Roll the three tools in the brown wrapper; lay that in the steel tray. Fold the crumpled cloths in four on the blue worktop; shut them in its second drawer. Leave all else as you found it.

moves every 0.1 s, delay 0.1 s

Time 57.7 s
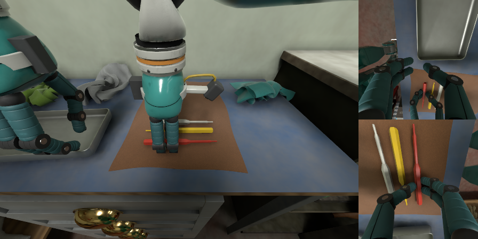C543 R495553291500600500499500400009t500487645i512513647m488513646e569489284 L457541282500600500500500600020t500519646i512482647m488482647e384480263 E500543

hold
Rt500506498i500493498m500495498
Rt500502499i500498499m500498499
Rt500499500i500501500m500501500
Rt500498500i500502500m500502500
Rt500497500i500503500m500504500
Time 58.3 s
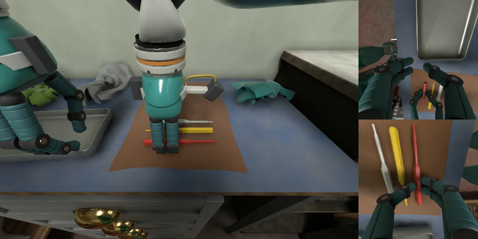C543 R495553291500600500499500400012t500486646i512514647m488514646e569489284 L457541282500600500500500600020t500519646i512482647m488482647e384480263 E500543

Ri500503500
Rt500497500m500502500
hold
hold
hold
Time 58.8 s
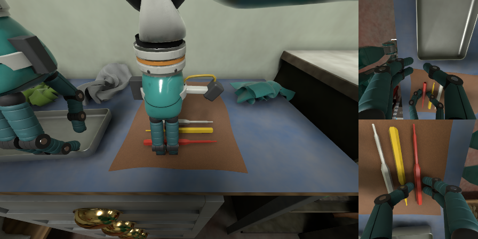C543 R495553291500600500499500400018t500482646i512517647m488517646e569489283 L457541282500600500500500600020t500519646i512482647m488482647e384480263 E500543

hold
hold
R500495500 L502500500t500507500i500493500m500493500
R501489500 L505500499
R504485499 L509501498
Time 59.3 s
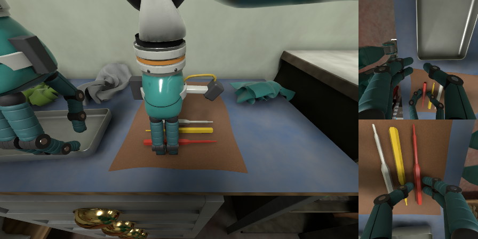C543 R495553291500600500499500400019t500482646i512517647m488517646e569488284 L457541282500600500500500600023t500520646i512481647m488481647e384480264 E500543

R508484498 L511502498
R513486496 L512501498
R517490494e517491500 L512501497
R522494492 L512502497
R525497492 L512502498
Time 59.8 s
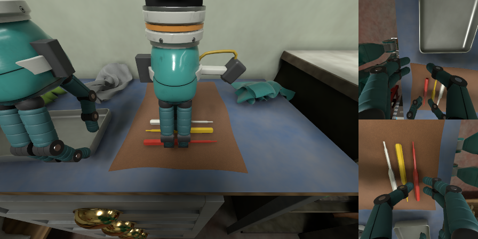C543 R500545289500600501499501400019t500482646i512517647m488517646e575484284 L462542280500600500500500600033t500526646i512475647m488475647e389482267 E500543

R526498492 L512502498
R525498491 L512503498
R524499491 L511504498
R524501491 L511504498
R524502490 L511505499
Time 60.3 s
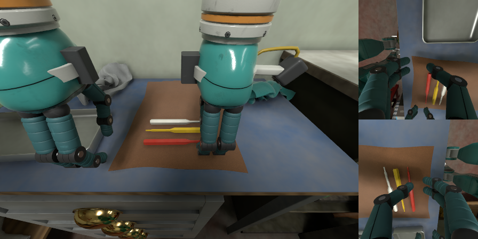C543 R515544284500600501499501400019t500482646i512517647m488517646e591482280 L469543279500600500500500600033t500526646i512475647m488475647e395486272 E500543

R524503489 L511505499
R519504491 L509504499
R512503494 L506503500
R506501497
hold
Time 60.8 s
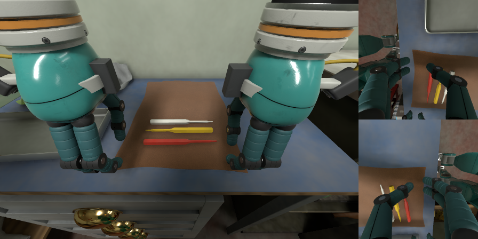C543 R524545279500600501499501400019t500482646i512517647m488517646e599482275 L474545279500600500500500600033t500526646i512475647m488475647e399488273 E500543

R500500500
hold
Rt500496500i500504500m500504501
R500502500t500492500i500508500m500508501 L500502500
R499503501 L500504500
R499506501 L500506500
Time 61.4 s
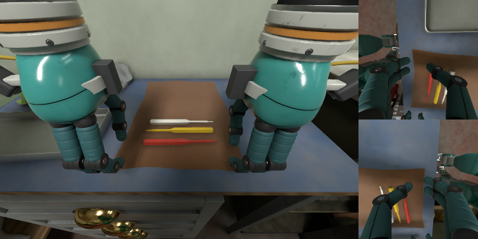C543 R525546279500600501499501400029t500476646i512522647m488522647e599482275 L474546279500600500500500600033t500526646i512475647m488475647e399488273 E500543

R499507500 L500508500
R499508500 L500509500
R499508500 L501509500
R499508500 L501509500
R499508500 L500508500
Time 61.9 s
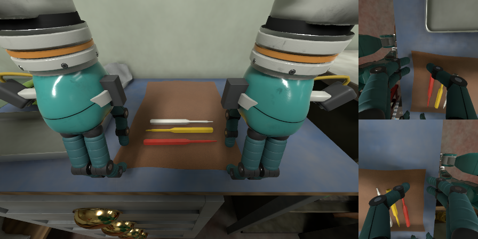C543 R524549280500600501499501400034t500474646i512525647m488525647e598484275 L474550279500600500500500600033t500526646i512475647m488475647e399490273 E500543

R500508500 L500508500
R500508500 L500508500
R500506500 L500507500
R500504500 L500505500
hold
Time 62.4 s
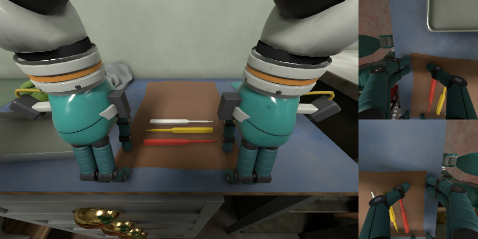C543 R524553280500600501499501400034t500474646i512525647m488525647e598487275 L474554279500600500500500600033t500526646i512475647m488475647e400492272 E500543

hold
Rt500505500i500495500m500495500 Lt500495500i500505500m500505500
R500502501m500494500 L500501501m500506500
Rt500506500i500494500 Lt500494500i500506500
Rt500506500i500494500m500493500 L500501501t500494500i500506500m500506500
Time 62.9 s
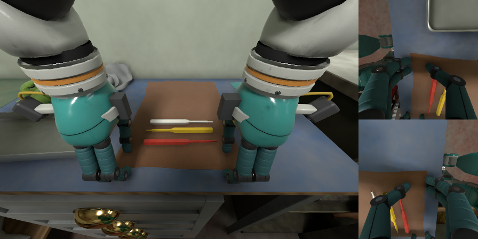C543 R524553280500600501499501400030t500476646i512521647m488524647e598487275 L474554279500600500500500600027t500523646i512478647m488480647e400492272 E500543

Rt500507499i500494499m500493499 Lt500494500i500506500m500506500
Rt500504499i500494499m500493499 Lt500498500i500506500m500506500
Rt500501499i500495500m500493499 Lt500499499i500506500m500506500
Ri500496501m500494500 Li500506500m500506500
Ri500496500m500495500 Li500506499m500506499
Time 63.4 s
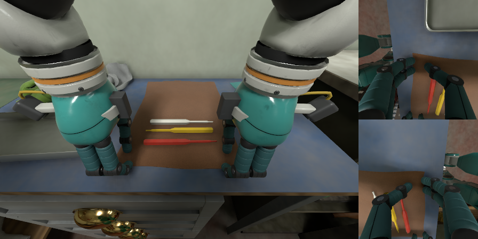C543 R524554280500600501499501400019t500479646i512513647m488515647e598487275 L474554279500600500500500600017t500521646i512486647m488488647e400492272 E500543

Rt500501500i500495500m500495500 Li500506499m500506499
Rt500501500i500495500m500495500 Li500506500m500506500
R500502500499500500500t500501500i500494500m500495500 Li500505500m500505500
Ri500499500m500495500 Li500506500m500506500
Rm500494500 Li500507499m500506499
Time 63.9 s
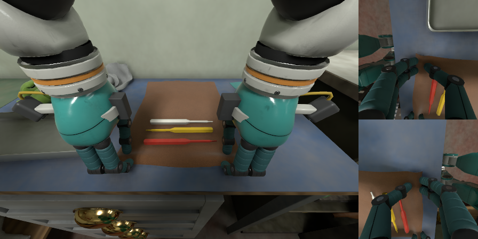C543 R524553280500600500499500400014t500478646i512510647m488508647e598487275 L474554279500600500500500600010t500520646i512493647m488494647e400492272 E500543

Rm500494500 Li500507499
Rm500494500 Lt500495498i500506497m500503498
Rt500508497i500493497m500493497 Lt500486496i500510495m500509496
Rt500517494i500487494m500488493 Lt500479492i500515492m500514493
Rt500522491i500483492m500484491 Lt500480492i500515492m500513493
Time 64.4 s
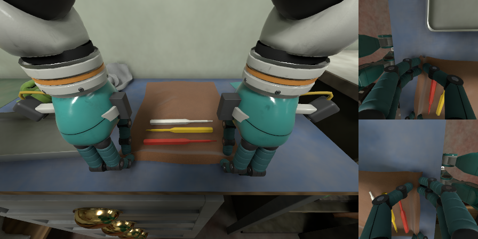C543 R524554280500600500500500400005t500482644i512507646m488502646e598487275 L474554279500600500500500600000t500516644i512497646m488501645e400492272 E500543

R500501501t500517493 L499502501t500482492i500516492m500513493
R501501502i500490496m500487494 L499502502m500514493
L499502503
R501501503
Rt500514493i500490495m500486493 L499502503i500516492
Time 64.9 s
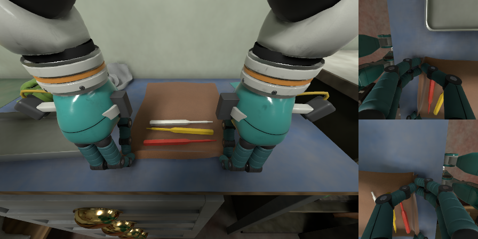C543 R524554280500600500500500400000t500488643i512501644m488500645e598487275 L474554280501600500500500600000t500515644i512497646m488501646e400492272 E500543

R501501504 L499503504
R501502504
R501502504 L499503503
L499503504
R501502504 L499503504
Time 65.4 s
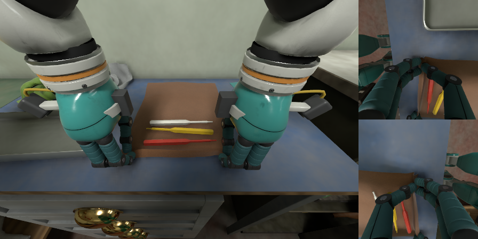C543 R523554281500600500500500400000t500489643i512501644m488500645e598487275 L474554281501600500501500600000t500515644i512498646m488501646e400492272 E500543

R501502505
L499504503
hold
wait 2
R501500503 L498502502
R501498504 L498499502
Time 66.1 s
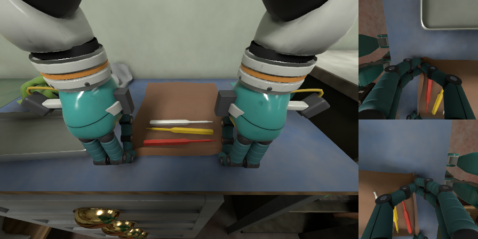C543 R523554282500600500500500400000t500489643i512501644m488500645e597487275 L475554281501600500501500600000t500515644i512498646m488501646e400492273 E500543

R501495504 L499496503
R501492503 L500493503
R501490503i500490495 L500491502t500482491m500515492
R500491503 L499492503
R500493505498500500500 L499493505499500500500
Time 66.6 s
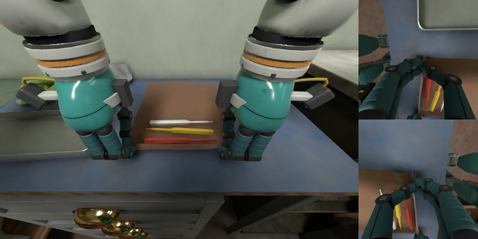C543 R524550283500600500499500400000t500489643i512500644m488499645e598484276 L474551282500600500500500600000t500515644i512499646m488501646e400490273 E500543

R500494506497500500500 L500493506498500500500
R501493507 L500493506497500500500
R501493507498500500500 L500494506497500500500
R500494508497500499500 L500494507497500500500
R500495507497500499500 L500494508
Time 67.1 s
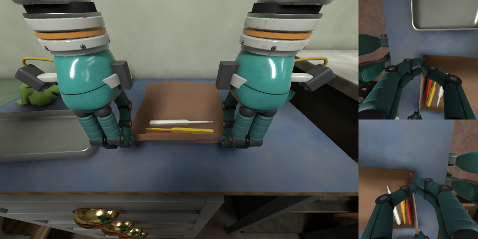C543 R524547286499600497500497400000t500489643i512500644m488499645e597482276 L474548285501600496501504600000t500514644i512499646m488501646e401488274 E500543

R500496508497500500500 L499495508497500501500
R501496509497500500500 L499496509497500501500
R501497509497500500500 L500497509497499500500
R500498509497500500500 L500498509496500500500
R500499509496500500500 L499499510496500500500
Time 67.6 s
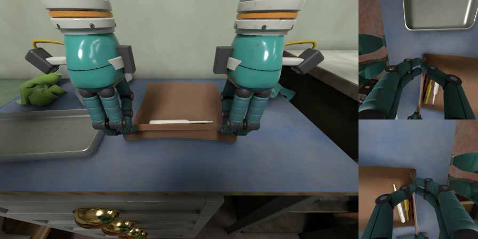C543 R524544291500600490500490400000t500489643i512500644m488499645e595480278 L475545290500600490500510600000t500514644i512499646m488501646e403486276 E500543

R501499510496500500500 L499499510496500500500
R501499510496500500500 L500499510496500500500
R500499510496500500500 L500499510497500500500
R500499510496500500500 L499499510497499500500
R500499509497500500500 L499499509496500500500
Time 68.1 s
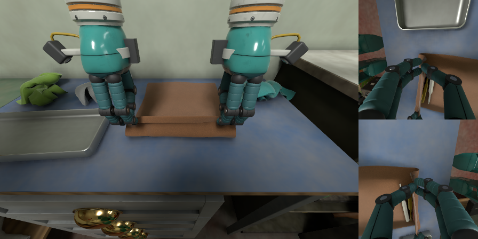C543 R524543296500599483500483401000t500489643i512500644m488499645e593480279 L475544295500599484501516599000t500514644i512499646m488501646e405485277 E500543

R501499507498500500500 L499499507497500500500
R501500505498500500500 L500499505498500500500
R500500503i500490495 L500500503
hold
hold
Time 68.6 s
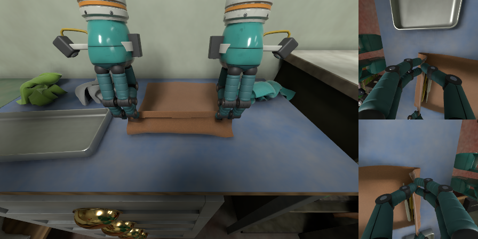C543 R524543299500598479500479402000t500489643i512500644m488499645e591480280 L475544298500598479501521598000t500514644i512499646m488501646e407485278 E500543

hold
R501501502 L499501501
R501502504499501500500 L499501504499500500500
R500502506497501500500 L499502506497500500500
R500502508496500500500 L500502508496500500500
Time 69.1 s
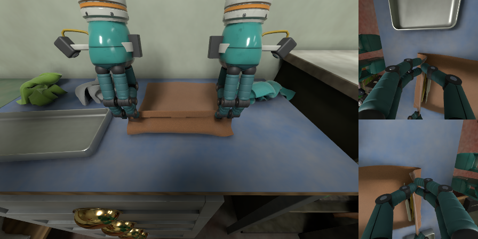C543 R524543300499598478499478402000t500489643i512500644m488499645e590481280 L474544299500598478501522598000t500514644i512499646m488501646e408485279 E500543

R501502510496500500500 L500502509496500500500
R501503509497500499500 L500502510497500500500t500482492
R501503509497500499500 L499503510497500501500
R500503509496500500500 L499503509497500501500
R500503509496500500500 L500502509496500500500
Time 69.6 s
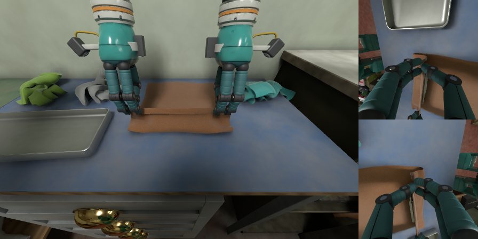C543 R524544305500596471500471404000t500488643i512500644m488499645e585482282 L474545304500596471501529596000t500514644i512499646m488501646e412486280 E500543

R501502509497500500500 L500502509496500500500
R501503509497500500500 L499503510497500500500
R501504509497500500500 L499504509497500500500
R501504509496500500500 L499504509497499500500
R501504509496500499500 L500504509497500500500
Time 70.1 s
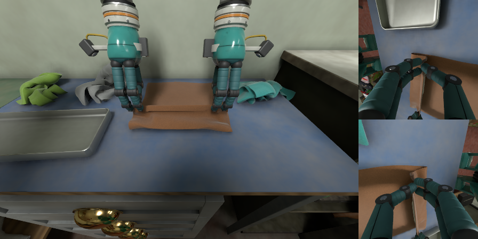C543 R524546309499594466500466406000t500488643i512500644m488499645e582482283 L474547308500594466501534594000t500514644i512499646m488501646e416486282 E500543

R500505509497500499500 L500504509496500500500
R500505508497500500500 L499505509496500501500
R501505508497500500500 L499505509497500501500
R501505508497500500500 L500505508497500500500
R501506508497500499500 L499505507497500500500
